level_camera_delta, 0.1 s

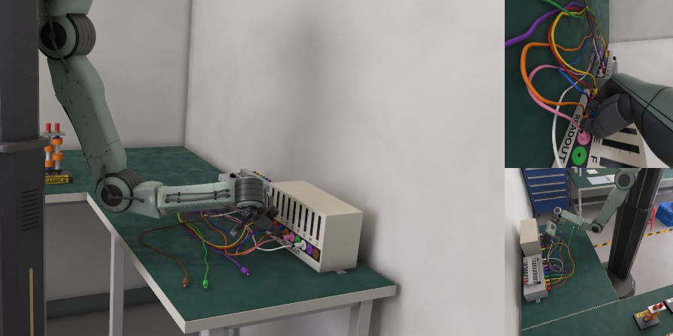R 118 611 1627, 66 67 32, -41 -4 91, 0, tips 21 43 148, 21 69 151, 8 55 75, -13 52 67. Base. Camera 663, 2 26 97, 100 -8 0

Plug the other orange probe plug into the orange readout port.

R504499502500500500500t501516495i503483494m500499501r500500501 B500500500
